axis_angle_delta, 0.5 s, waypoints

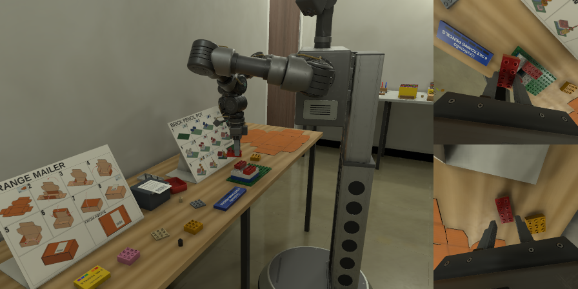R 542 -381 58, 0 0 -100, 99 15 0, 39. L 369 102 155, -3 0 -100, 13 -99 0, 30. Base. Camera 79 1378 633, 27 -91 -32, -96 -28 -3

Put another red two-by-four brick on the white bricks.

right position: 0.0 0.1 0.1; rotation: 0.26 -0.84 -0.47 0.2
left position: -0.5 -3.5 -5.1; rotation: 0.00 0.00 -1.00 20.5; gripper: 0.0
base: 0.0 0.0 0.0
